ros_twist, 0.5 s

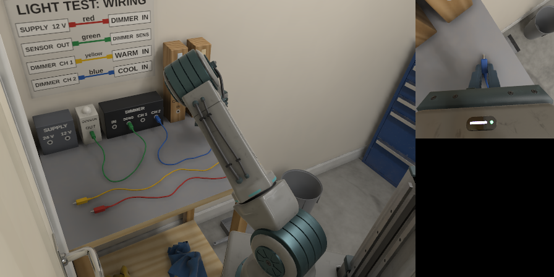R 307 -576 865, 7 -39 -92, -98 -19 0, 12. Base. Camera 183 407 1616, 10 -78 -62, -98 -19 8

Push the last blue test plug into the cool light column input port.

twist: {linear: {x: 0.072, y: -0.001, z: 0.091}, angular: {x: 0.01, y: 0.00, z: 0.52}}
gripper: {position: 0.000}
cmd_vel: {linear: {x: 0.000, y: 0.000}, angular: {z: 0.000}}
